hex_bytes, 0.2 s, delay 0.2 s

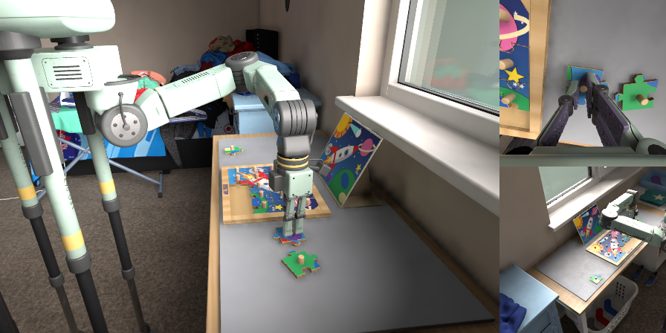R 80 415 609, 0 100 0, 32 0 -95, 10. Base. Camera 452, -1 41 91, 100 3 0

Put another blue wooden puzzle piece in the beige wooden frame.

8058007D28027FE80DF18800800800
